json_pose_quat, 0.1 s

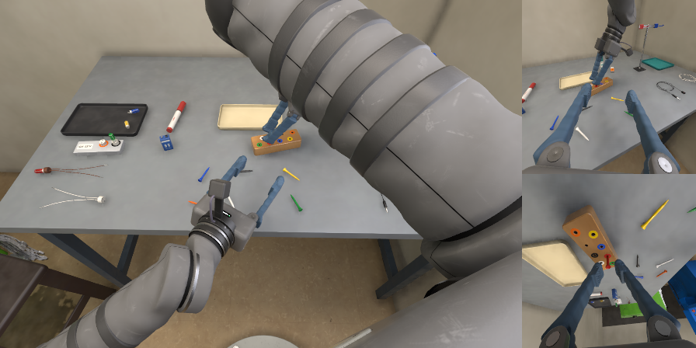R 586 -278 68, 19 45 -87, -92 40 0, 24. L 411 -168 150, 64 -73 -24, -77 -61 -19, 70. Camera 107 -38 588, 55 -25 -80, -41 -91 0
{"right": {"position": [0.586, -0.278, 0.068], "rotation": [0.209, -0.532, 0.809, 0.138], "gripper": 0.024}, "left": {"position": [0.411, -0.168, 0.150], "rotation": [0.201, 0.681, -0.394, 0.584], "gripper": 0.070}}

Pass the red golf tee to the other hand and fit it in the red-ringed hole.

{"right": {"position": [0.577, -0.301, 0.109], "rotation": [0.208, -0.532, 0.809, 0.139], "gripper": 0.064}, "left": {"rotation": [0.200, 0.681, -0.394, 0.584]}}
